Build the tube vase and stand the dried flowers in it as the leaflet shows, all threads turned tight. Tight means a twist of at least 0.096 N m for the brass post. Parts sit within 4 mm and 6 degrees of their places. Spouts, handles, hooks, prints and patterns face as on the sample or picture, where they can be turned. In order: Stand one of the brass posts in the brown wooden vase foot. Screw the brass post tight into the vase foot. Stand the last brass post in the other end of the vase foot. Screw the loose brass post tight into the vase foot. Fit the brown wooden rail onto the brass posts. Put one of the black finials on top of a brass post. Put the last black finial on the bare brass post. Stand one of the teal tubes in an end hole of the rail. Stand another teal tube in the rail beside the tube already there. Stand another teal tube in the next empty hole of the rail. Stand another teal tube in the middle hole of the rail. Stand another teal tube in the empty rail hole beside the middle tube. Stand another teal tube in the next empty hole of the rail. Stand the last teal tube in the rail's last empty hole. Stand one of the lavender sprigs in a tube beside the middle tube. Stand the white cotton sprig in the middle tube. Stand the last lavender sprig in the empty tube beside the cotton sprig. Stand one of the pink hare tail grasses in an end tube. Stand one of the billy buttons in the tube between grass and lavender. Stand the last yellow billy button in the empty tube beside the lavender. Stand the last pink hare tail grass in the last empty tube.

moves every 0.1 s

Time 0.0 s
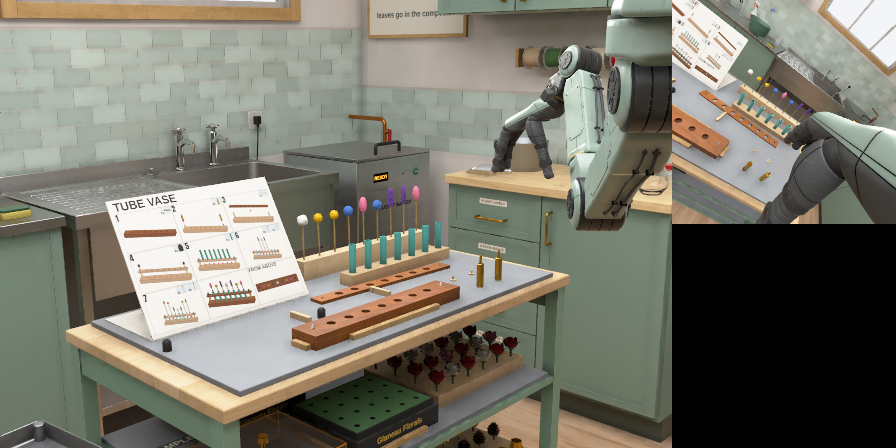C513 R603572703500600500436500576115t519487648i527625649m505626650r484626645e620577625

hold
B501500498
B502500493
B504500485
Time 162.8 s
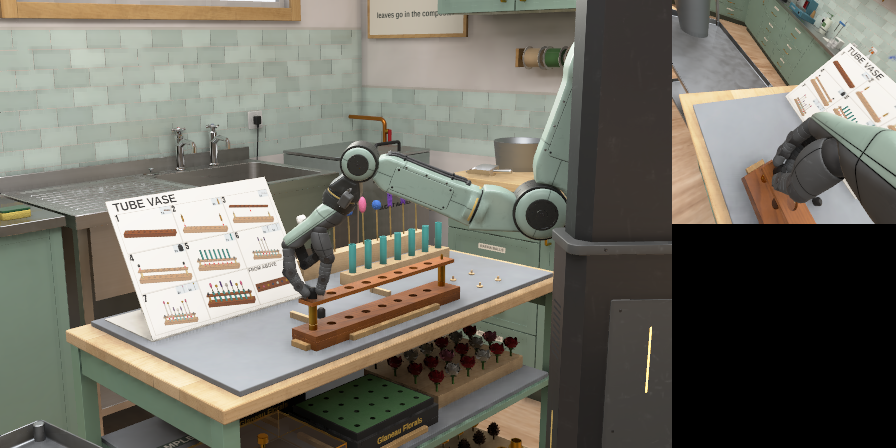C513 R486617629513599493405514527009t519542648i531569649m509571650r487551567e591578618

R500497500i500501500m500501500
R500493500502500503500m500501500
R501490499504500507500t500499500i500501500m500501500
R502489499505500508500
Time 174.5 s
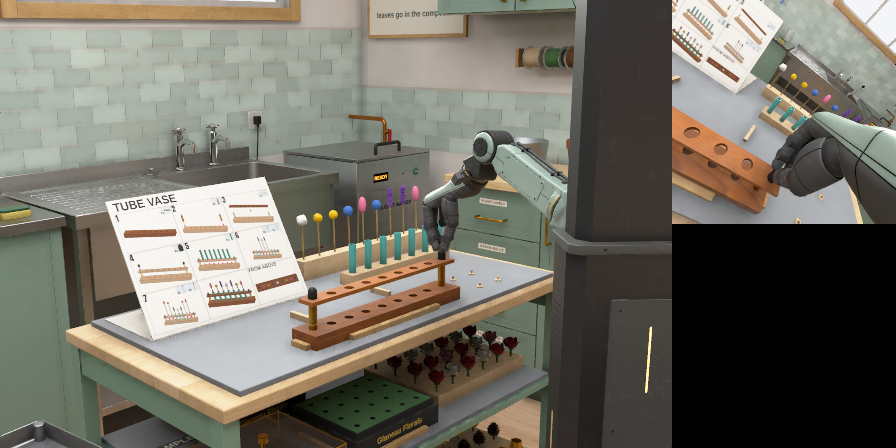C513 R558613699499600501437499578000t520548649i530562650m508562650r487548580e623581607

R501514497t504532485i496485493m499485492
R500514498t503529486r500500496
Rt504528487r500500497
Rr500500497
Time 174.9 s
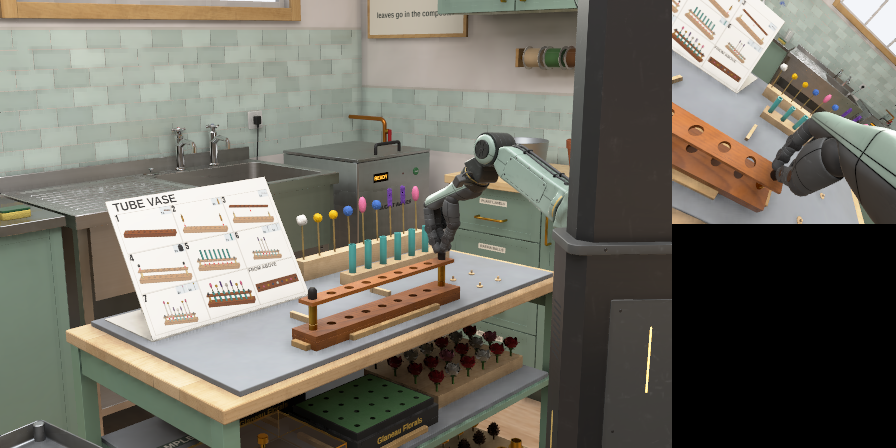C513 R558614698499600501437498577000t518554646i530563650m504555647r487548574e623581606

Rr500501497
R499510502t505525488i497484493m503492495
R499498502t504515493i499491496m503498498r500500501
R498483503t502495500i500506499m503510501r500499505
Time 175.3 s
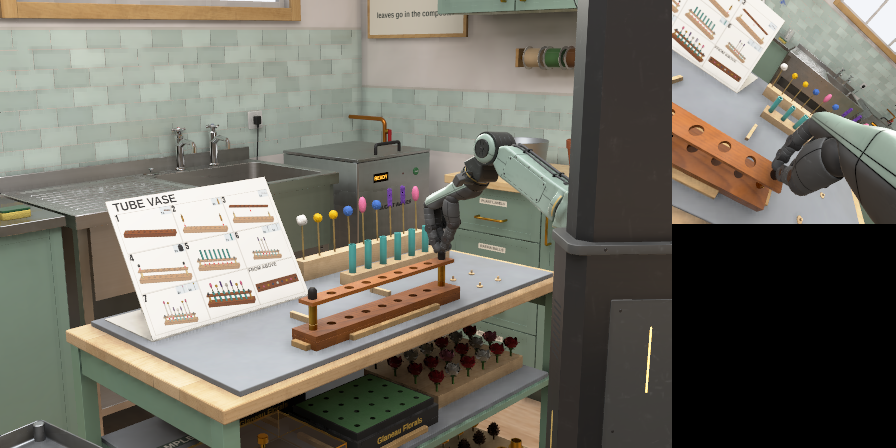C513 R558613698500600501437499577000t519555646i531562650m505556647r487549572e623581606

R492471506t500480502i502514500m502520503r500499507
R486469509t499479503i501512501m501515502r500500506
R474481515500499500500i500511501m501514503
R461495523501498501500m501507501
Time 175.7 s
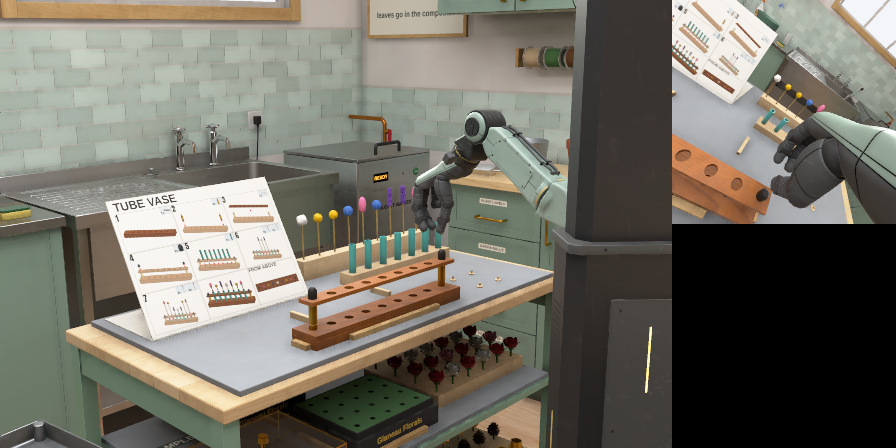C513 R551603702500600501436499577021t519535648i532576650m507574649r487548579e617582616

R455503528501498501500
R453505529501498501500
R453505528501498502500
R454505527502497502500
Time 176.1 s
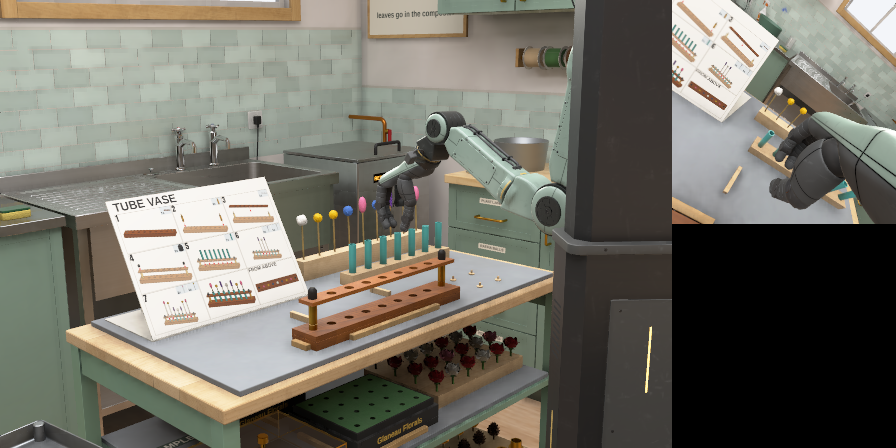C513 R531604715499600501434498575026t519533649i531579650m508579650r487548579e605579632

R454506527
R455509526502498502500
R463519522
R473528516501499502500
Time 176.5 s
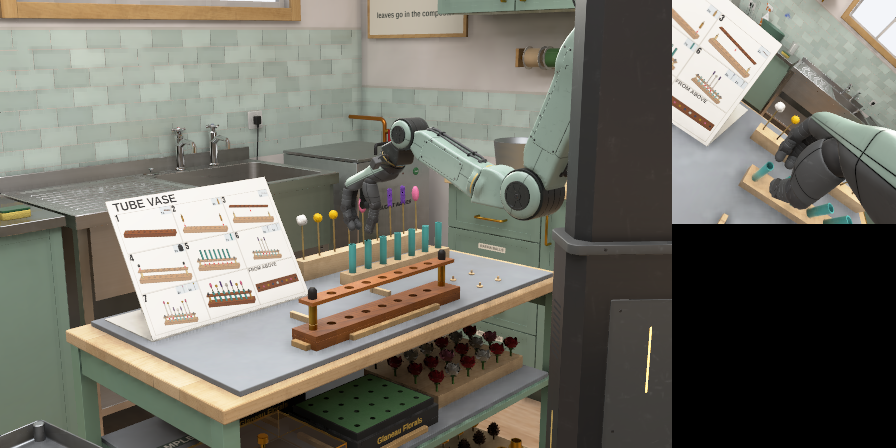C513 R512609727497600503432496573026t519533649i531579650m508579650r487548579e593574643

R486529509501499501500
R496524503
R500514500
hold
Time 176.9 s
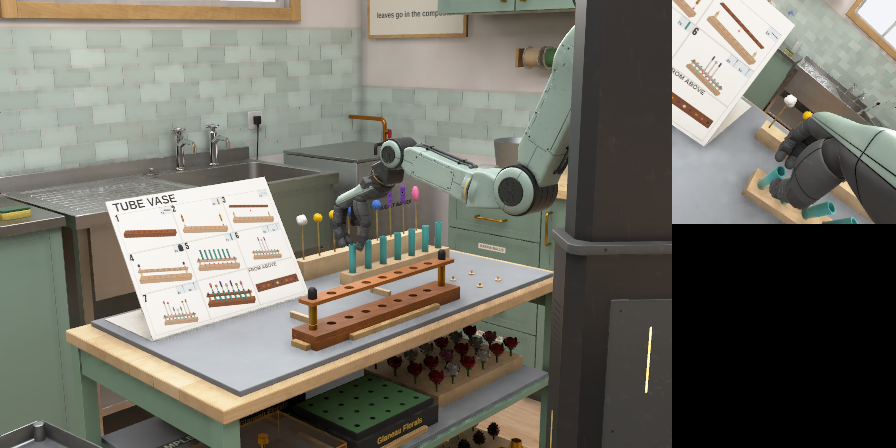C513 R508619729497600503431496572026t519533649i531579650m508579650r487548579e591573645

R500501500
hold
R501501500t500503500i500498500m500498500
R501503500501500501500t500506500i500494500m500495500
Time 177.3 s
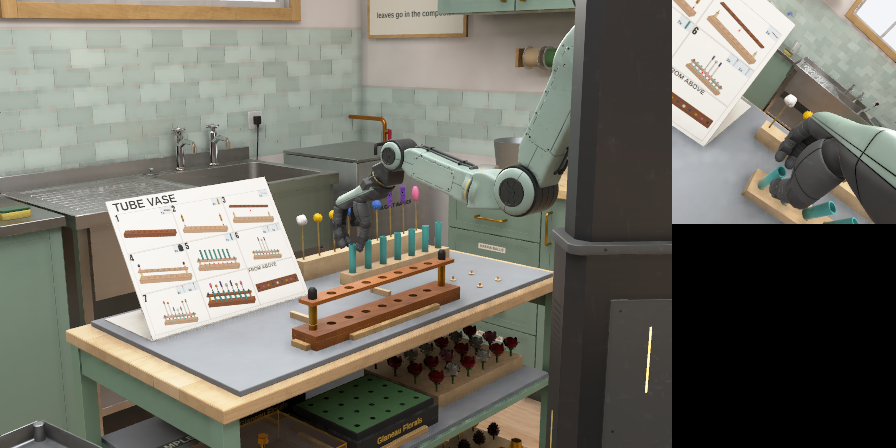C513 R508619729497600504431495572026t519533649i531579650m508579650r487548579e591573645

R501504499502500502500t500506500
R501505499t500505500i500494500m500495500
R500505500t500505500i500494500m500495500
Rt500505500i500494500m500495500
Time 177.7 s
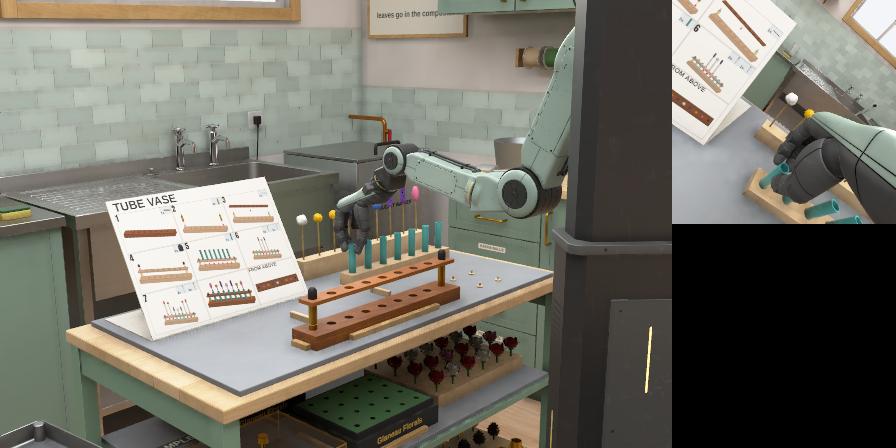C513 R508622729495600505431493572012t520540649i531571650m508572650r487548579e592574643

Rt500500499i500494500m500495500
Rt500503499i499498499m500499499
Rt501508497i499497498m500498498r500500498
Rt501513497i499497498m500497498r500500496
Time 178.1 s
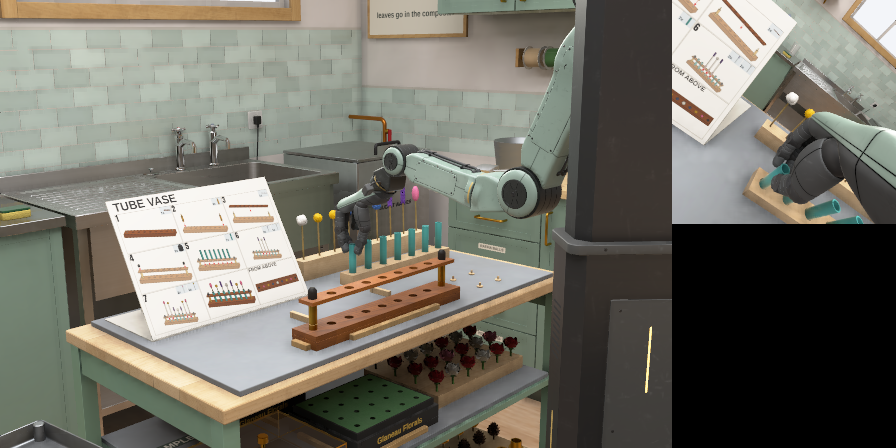C513 R508622729495600505431493572010t519540649i531568650m508570650r487548579e592574643

Rm500496498
R500498500t501510497i499495498r500500496
R500486500r500500497
R500473500m500495498r500500497
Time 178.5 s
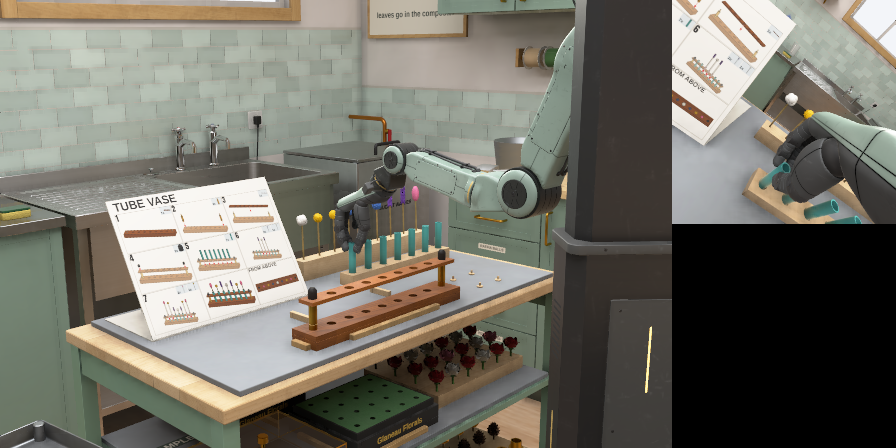C513 R508619729495600505431493572008t519542648i531569650m508571650r487549574e592574644

R500460498r500501497
R500453495
R498454485r500501497
R496459473499499500500
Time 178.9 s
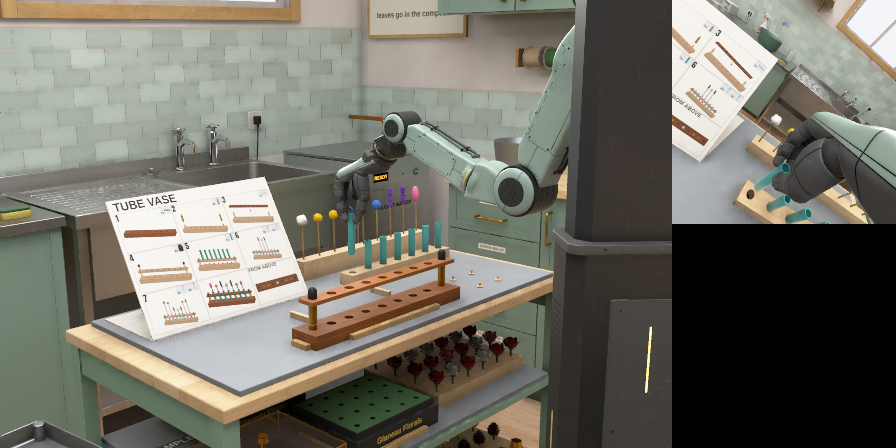C513 R508600726494600506431492572008t519542648i531569650m508571650r487550571e591573644

R495471462r500501497
R495482454500498499500
R494490449500498499500
R494493448499498500500r499501499
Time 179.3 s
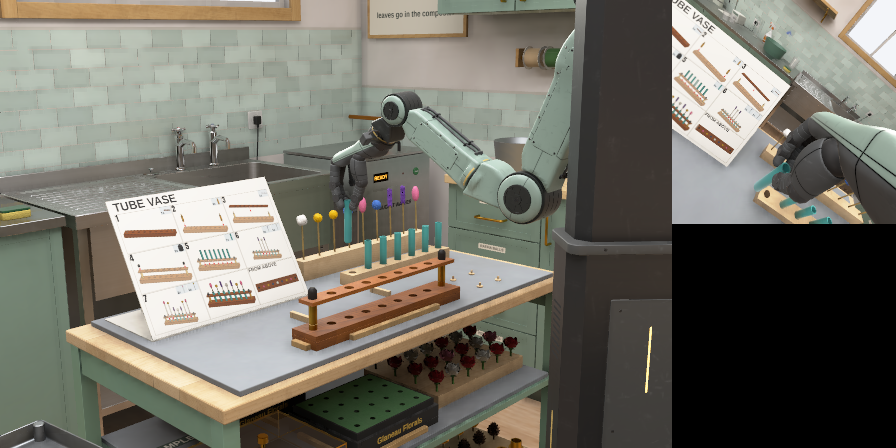C513 R506591710494600506430492571008t519542648i531569650m508571650r487551568e592575636

R494495448499498500500
R493495448
R493495447499498499500
R494495448
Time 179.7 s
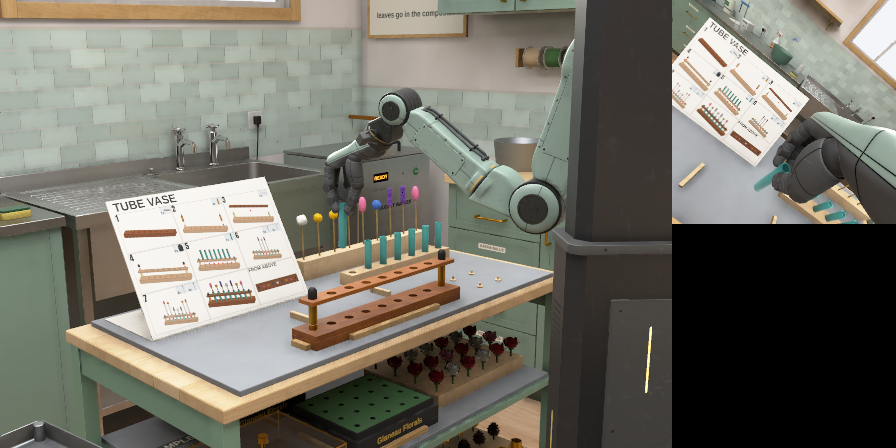C513 R502588687494600506429492569008t519542648i531569650m508571650r486551567e594578627

R494495448499498500500
R494495448499498500500
R494495449499498499500
R493495449
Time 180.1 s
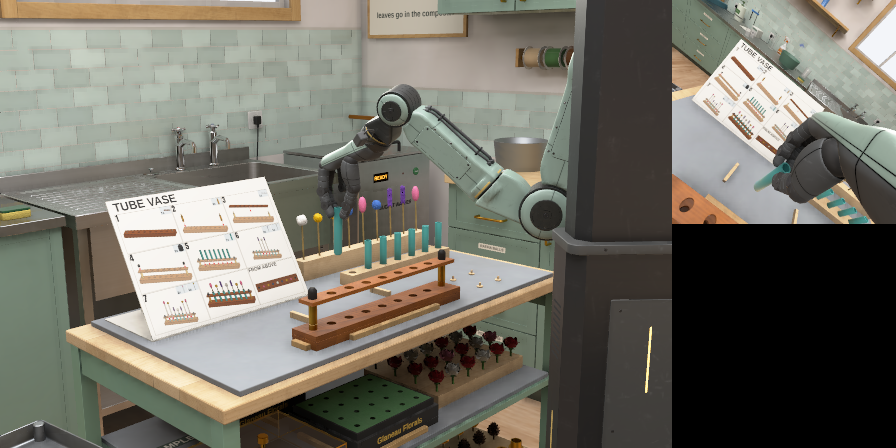C513 R499586662494600505427492567008t519542648i531569650m508571650r486551567e596579621

R493497449500498500500
R494500452
R496511462499499500500
R497521474
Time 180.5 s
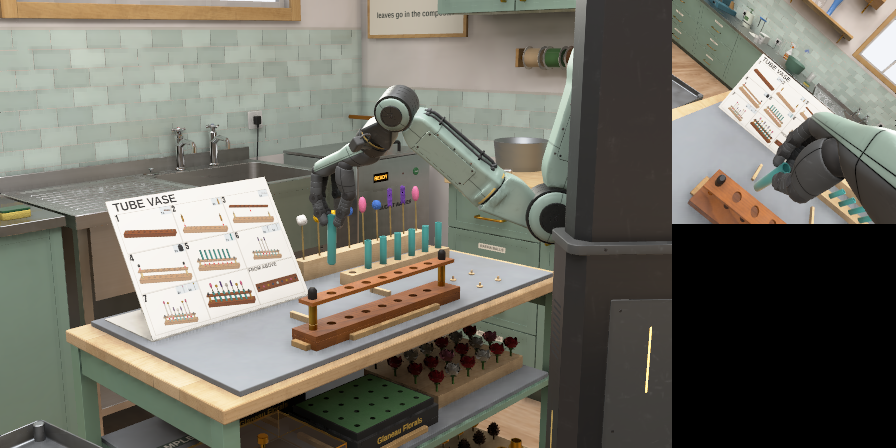C513 R496587641494600506425492566008t519542648i531569650m508571650r486551567e597579616

R498524486499499500500
R500522495
R500513499
hold
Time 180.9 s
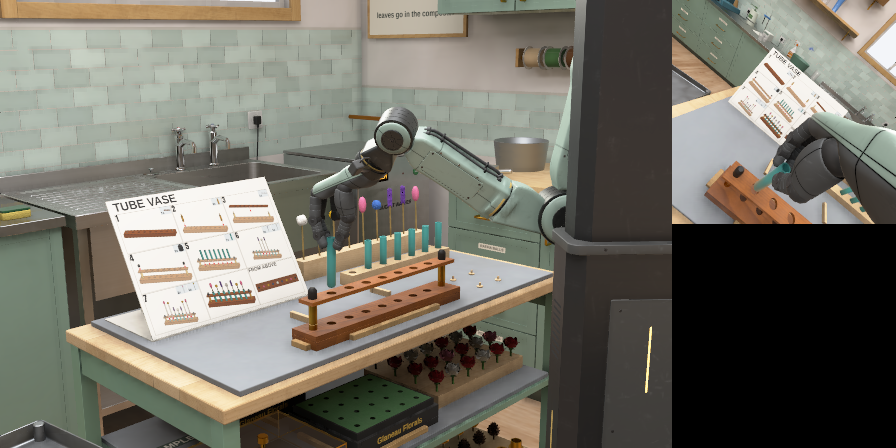C513 R495596637494600505425492566008t519542648i531569650m508571650r486551567e601580615

hold
hold
hold
R499501500501500498500
R499503500502500497500
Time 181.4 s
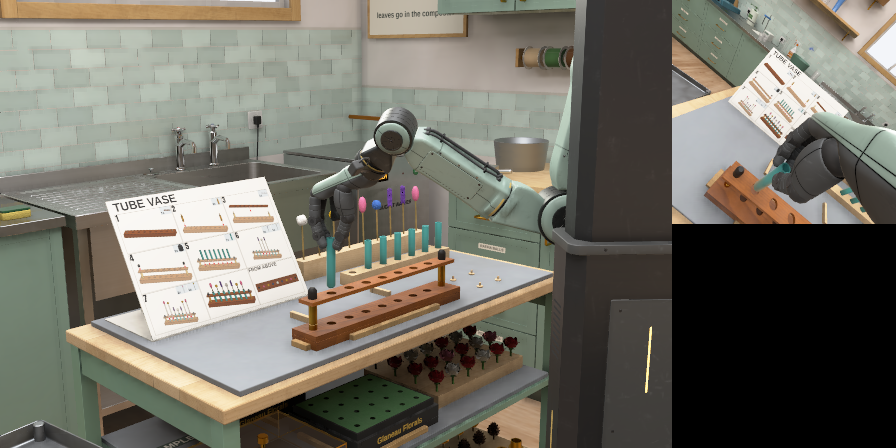C513 R495596637495600505425493566008t519542648i531569650m508571650r486551567e600580615

R499505499
R500507499
R501508500500500499500
R501508501t502509498i499496499
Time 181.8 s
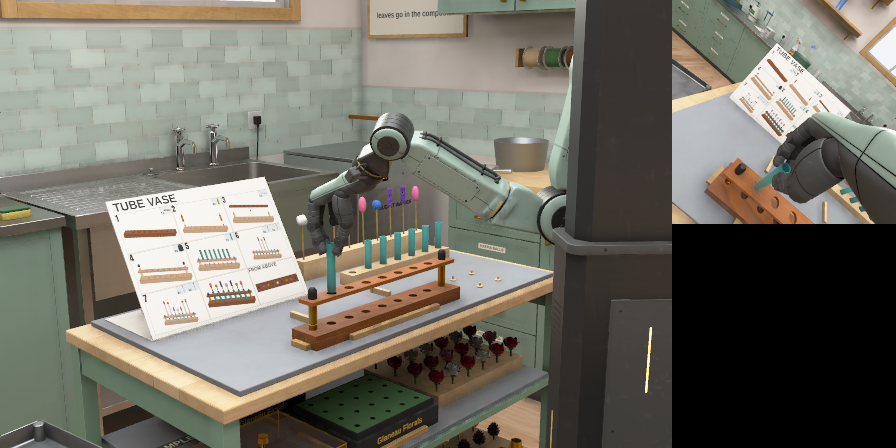C513 R495599637497600507425494565008t519542648i531569650m508571650r486551567e600580614

R500507501
R500507500
hold
hold
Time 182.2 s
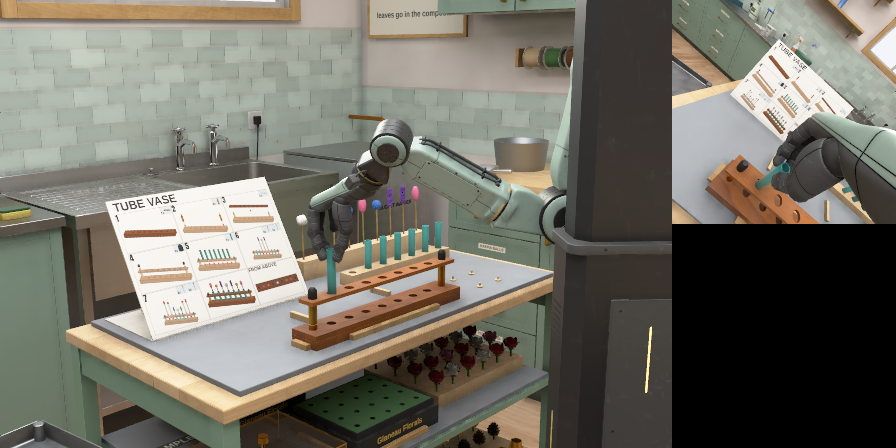C513 R495601637498600507425494565009t520542649i531569650m508571650r486551567e601580614

hold
hold
R499508500
R499518500500500501500
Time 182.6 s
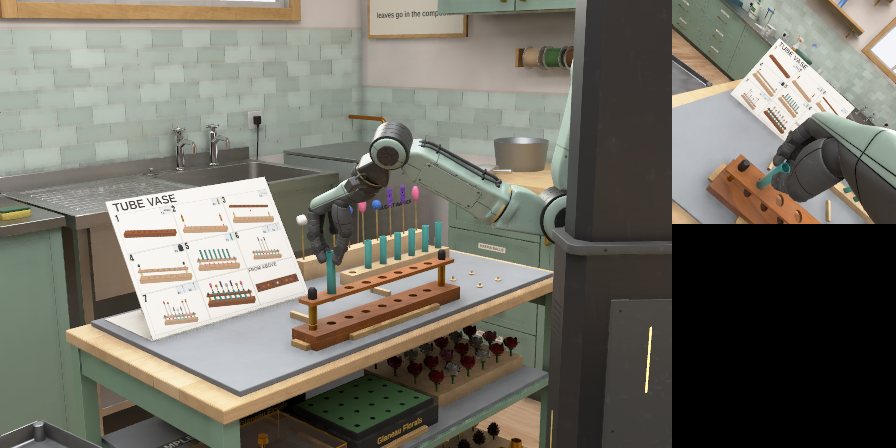C513 R495604637497600507425494565009t520542649i531569650m508571650r486551567e601580614

R499526500
R500529500
R500525500
R500517500
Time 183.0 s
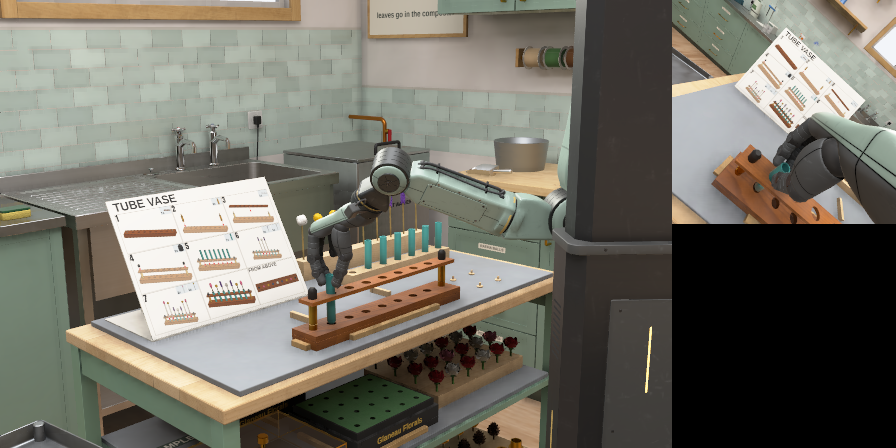C513 R494615637497600507425493565009t520542649i531569650m508571650r486551567e605581614

R501510499
R501506499
R500503500
hold
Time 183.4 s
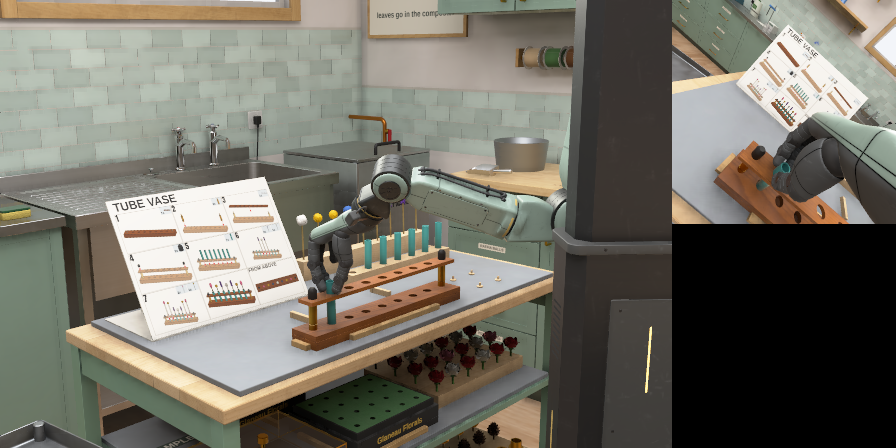C513 R495617637497600507425493565009t520542649i531569650m508571650r486551567e606581614

hold
Rt501507498i499496499m500496498
Rt500502499i500499499m500499499
Rt500499500i500501500m500501500
hold
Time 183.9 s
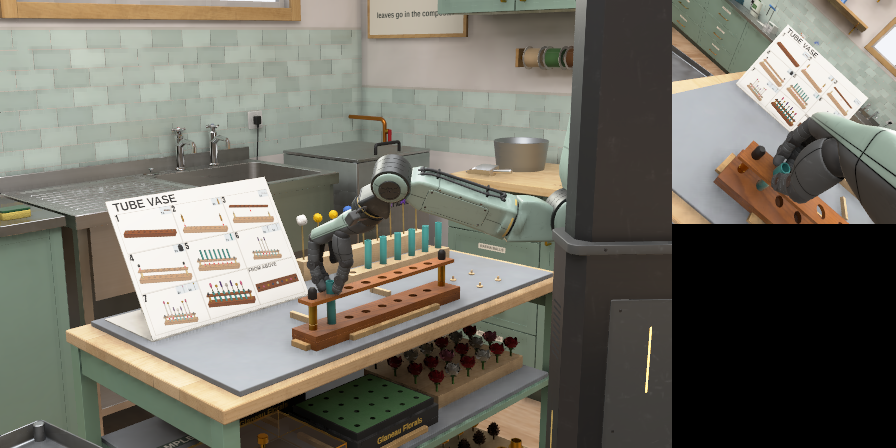C513 R495617637497600507425493565011t520541649i531570650m508572650r486551567e606581614

Rt500499500i500501500m500501500
Ri500501500m500501500
Rt500497500i500503500m500503500
Rt500494500i500508500m500507500r500499504
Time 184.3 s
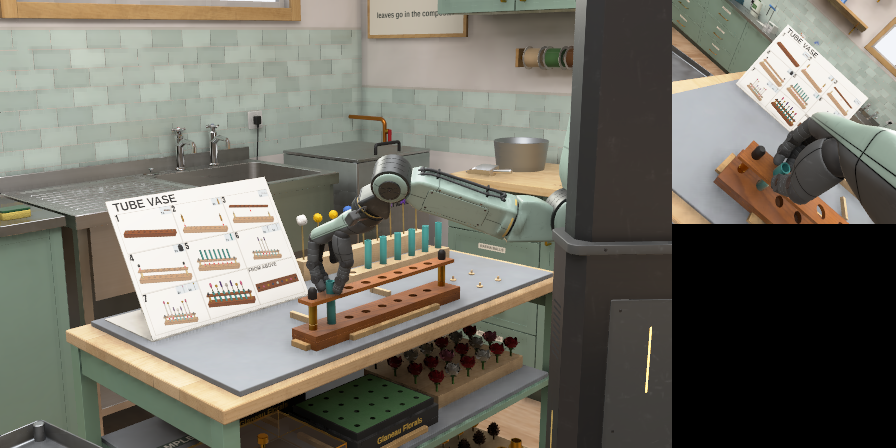C513 R495617637497600507425493565015t520539649i531573650m508574650r486551567e606581614

Rt500494500r500499506
Rm500504500r501499506
Rm500501500r501499507
Rr500499506
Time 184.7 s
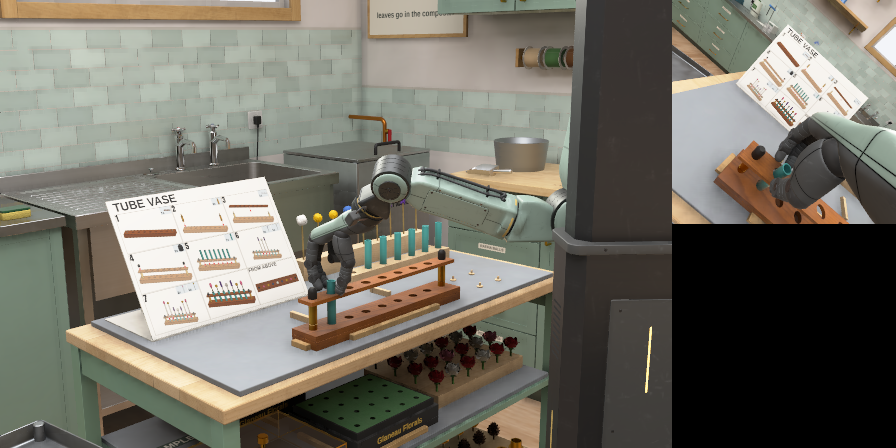C513 R495617637497600507425493565026t519534649i531579650m508579650r487550574e606581614

R500498500r500499505
R500486500r500499503
R500473501
R502467506
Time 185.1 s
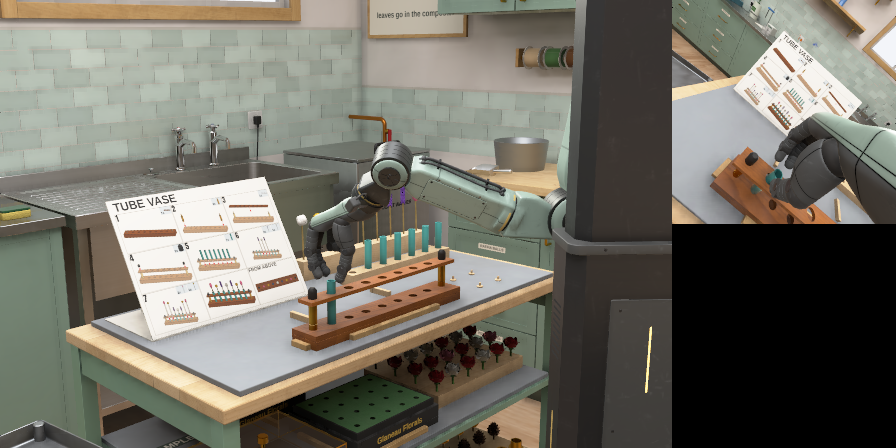C513 R495609638496600507425493565026t519534649i531579650m508579650r487548580e605581614

R503467514
R506478529
R509491542500501500500
R510499549
